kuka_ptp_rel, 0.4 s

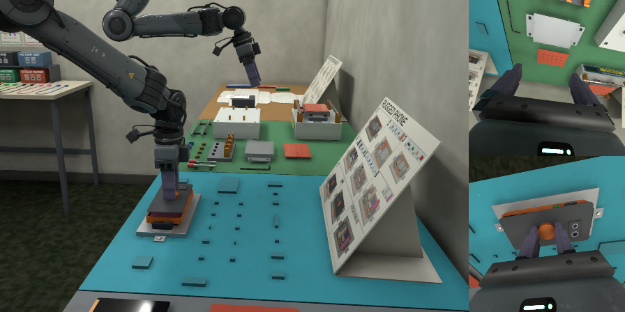R joints -37 43 -33 113 -14 -58 62, 94 -242 62, 0 0 -100, -3 100 0, 33. L joints -41 -3 3 139 -8 -79 3, 276 248 256, 34 0 -94, 0 100 0, 94. Torso joints 742. Base. Camera 311 -1169 458, -7 95 -31, 100 8 1

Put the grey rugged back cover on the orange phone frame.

R: PTP_REL {A1 -0.40, A2 -0.21, A3 0.48, A4 -0.31, A5 0.06, A6 0.40, A7 1.11}
R: GRIP(1.0)
L: PTP_REL {A1 -0.05, A2 0.03, A3 -0.03, A4 0.05, A5 0.01, A6 -0.01, A7 0.04}
